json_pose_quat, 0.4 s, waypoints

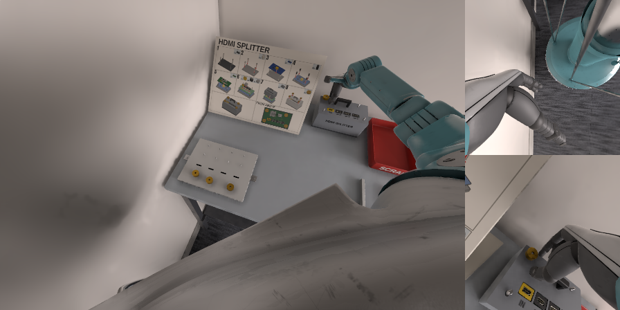R 476 -668 952, 3 0 -100, 70 -71 2, 16, tips 15 25 124, 15 67 125, 6 44 74. L -23 257 644, -71 0 -70, -70 3 71, 96, tips 15 12 123, 21 -106 124, 4 -106 125. Base. Head -26 57. Camera 93 -30 1479, 49 -23 -84, -43 -90 0
{"right": {"position": [0.476, -0.668, 0.952], "rotation": [0.006, 0.925, 0.380, 0.011], "gripper": 0.016, "thumb": [0.015, 0.025, 0.124], "index": [0.015, 0.067, 0.125], "middle": [0.006, 0.044, 0.074]}, "left": {"position": [-0.023, 0.257, 0.644], "rotation": [0.277, 0.644, -0.661, -0.267], "gripper": 0.096, "thumb": [0.015, 0.012, 0.123], "index": [0.021, -0.106, 0.124], "middle": [0.004, -0.106, 0.125]}, "base": [0.000, 0.000, 0.000], "head": [-0.445, 1.001]}

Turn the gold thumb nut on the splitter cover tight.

{"right": {"position": [0.503, -0.664, 0.953], "rotation": [0.005, 0.925, 0.380, 0.011], "gripper": 0.017, "thumb": [0.015, 0.024, 0.124], "index": [0.015, 0.068, 0.125]}, "left": {"position": [-0.022, 0.257, 0.644]}, "head": [-0.443, 1.001]}
